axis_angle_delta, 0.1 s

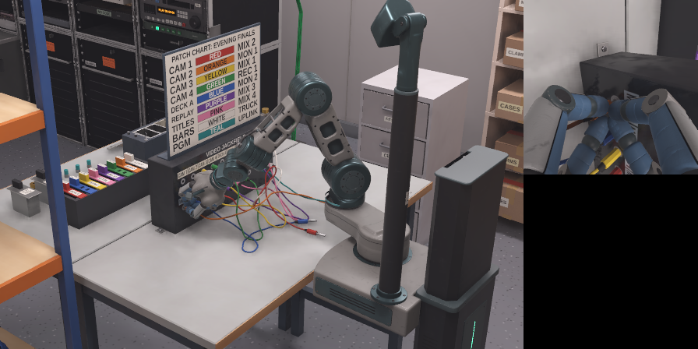R 615 162 943, 71 -1 -70, 48 -72 50, 5, tips 0 -16 155, 10 0 153, 0 8 153, -14 0 155. Base. Camera -863 1605 2016, 58 -69 -43, -77 -64 0

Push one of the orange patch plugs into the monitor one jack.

position: 1.3 0.0 0.0; rotation: 0.26 -0.94 -0.20 1.0; gripper: 0.0; thumb: 0.0 1.7 -1.0; index: -2.3 0.0 -1.6; middle: 0.0 -2.2 -1.6; ring: 2.7 0.0 -1.9
base: 0.0 0.0 0.0
